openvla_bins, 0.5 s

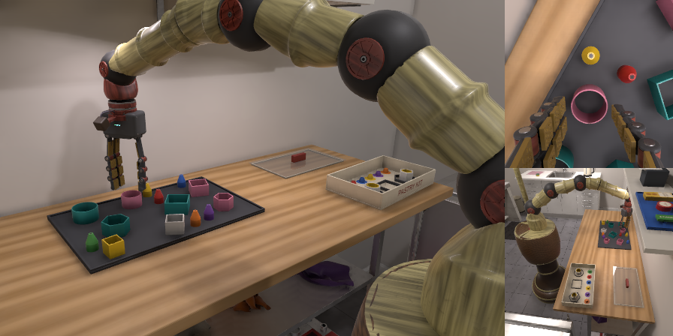R -309 33 1008, -2 94 33, 96 11 -26, 56. Base. Camera 446, 2 -94 -33

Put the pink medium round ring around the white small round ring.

128 143 134 128 128 128 108 128 128 128
